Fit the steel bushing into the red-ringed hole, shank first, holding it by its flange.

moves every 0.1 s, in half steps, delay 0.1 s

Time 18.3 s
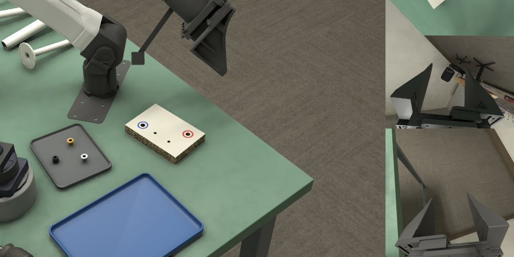C543 R495652302568570520558465427075 L521653458579559482493538592075

hold
L496498494502504502500
L492494482506512504494
L483490466510524508500
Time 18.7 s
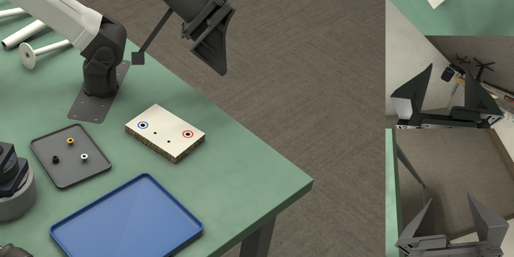C543 R495652302568570520558465427075 L521653458579559482493538592075

L473488449514536512495
L467482437518546514500
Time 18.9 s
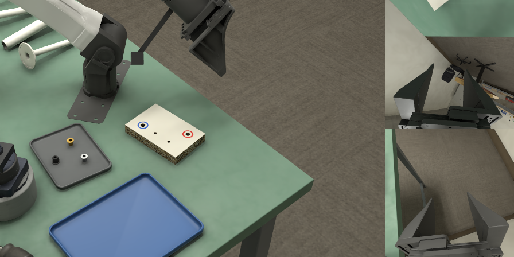C543 R495652302568570520558465427075 L520653456577560480495537593069

L463484431520550516496
L455492429522552520500
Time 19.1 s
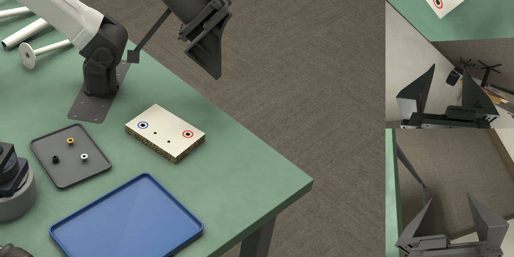C543 R495652302568570520558465427075 L519652452574562474503535594064

L447496431524552520496
L441498437524552520500
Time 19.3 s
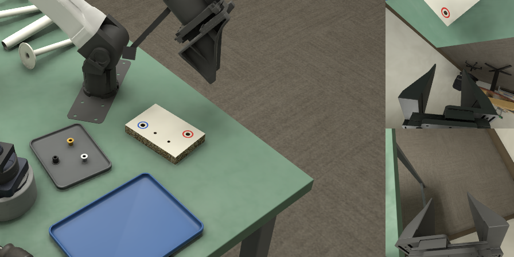C543 R495652302568570520558465427075 L516651446569565468514532594060

L437498443526552517496
L435496447526552515500
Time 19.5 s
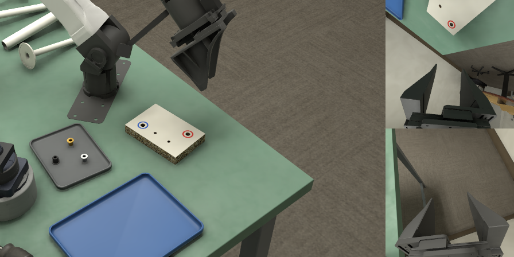C543 R495652302568570520558465427075 L513651441562569462524529593056

L431494453526552513496
L429494455528552513500
